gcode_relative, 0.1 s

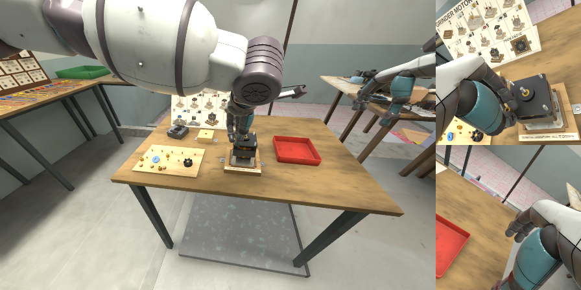R 727 -449 219, -1 0 -100, 100 -5 -1, 90, tips 22 3 153, 34 113 155, 9 113 154. L 660 -26 141, 0 1 -100, -95 -31 0, 1, tips 21 -47 153, 34 -69 154, 9 -69 154. Base. Head 4 38. Camera 265 6 420, 79 6 -61, 7 -100 0

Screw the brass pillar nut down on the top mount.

T1 G91 G1 X0.0 Y0.0 Z0.0 A0.0 B0.0 C0.0 S90.2
T2 G91 G1 X-0.7 Y0.8 Z-0.1 A0.1 B-0.1 C-10.4 S0.0
T2 M100 (thumb) 0.2 -1.7 -0.6
T2 M100 (middle) 0.0 1.6 -0.7
